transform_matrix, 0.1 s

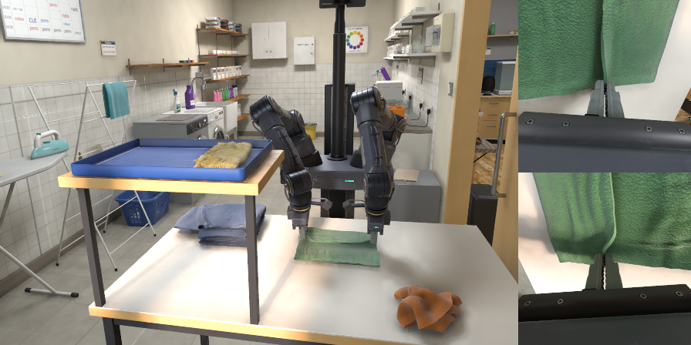R 502 -84 835, -36 0 -93, 93 1 -36, 3. L 506 149 837, -36 0 -93, -93 -1 36, 3. Base. Camera 1798 93 1415, -94 -23 -27, -23 97 -3
right matrix: -0.013 0.932 -0.363 0.502 1.000 0.014 -0.002 -0.084 0.003 -0.363 -0.932 0.835; gripper: 0.003
left matrix: 0.007 -0.932 -0.362 0.506 -1.000 -0.006 -0.004 0.149 0.001 0.362 -0.932 0.837; gripper: 0.003
base: 0.000 0.000 0.000

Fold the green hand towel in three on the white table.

right matrix: -0.014 0.927 -0.375 0.506 1.000 0.013 -0.005 -0.084 0.000 -0.375 -0.927 0.828; gripper: 0.004
left matrix: 0.007 -0.928 -0.372 0.508 -1.000 -0.004 -0.008 0.148 0.006 0.372 -0.928 0.830; gripper: 0.004
